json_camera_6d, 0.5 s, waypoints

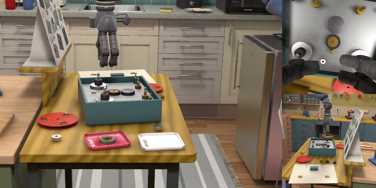R -117 -97 1541, -2 96 29, 28 28 -92, 31, tips 0 -27 159, 15 27 160, -15 27 160. Base. Camera 512, 2 -96 -29
{"arm": {"position": [-0.117, -0.097, 1.541], "rotation": [0.960, -0.060, 0.273, 0.279, 0.281, -0.918], "gripper": 0.031, "thumb": [0.000, -0.027, 0.159], "index": [0.015, 0.027, 0.160], "middle": [-0.015, 0.027, 0.160]}, "base": [0.000, 0.000, 0.000]}

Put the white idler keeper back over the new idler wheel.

{"arm": {"position": [-0.164, -0.044, 1.559], "rotation": [0.917, -0.100, 0.387, 0.399, 0.276, -0.874], "gripper": 0.027, "thumb": [0.000, -0.026, 0.159], "index": [0.015, 0.025, 0.161], "middle": [-0.015, 0.024, 0.160]}, "base": [0.000, 0.000, 0.000]}
